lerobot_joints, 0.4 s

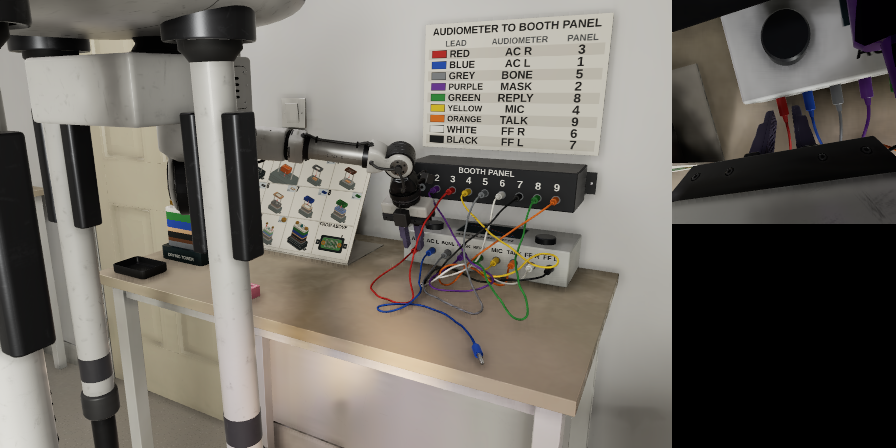R joints -41 94 97 107 -71 -74 -69, 795 -102 60, 37 0 -93, -1 -100 0, 23. Torso joints 664. Base. Camera -361 -603 438, 82 51 -26, 52 -85 -1
{"j1.pos": -41.1, "j2.pos": 93.8, "j3.pos": 96.6, "j4.pos": 107.2, "j5.pos": -71.5, "j6.pos": -74.1, "j7.pos": -69.5, "grip.pos": 21, "t1.pos": 664.1, "forward.pos": 0.0, "left.pos": 0.0, "turn_left.pos": 0.0}

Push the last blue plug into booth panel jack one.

{"j1.pos": -50.0, "j2.pos": 98.3, "j3.pos": 88.5, "j4.pos": 116.2, "j5.pos": -81.0, "j6.pos": -74.2, "j7.pos": -53.5, "grip.pos": 21, "t1.pos": 664.7, "forward.pos": 0.1, "left.pos": 0.0, "turn_left.pos": 0.0}
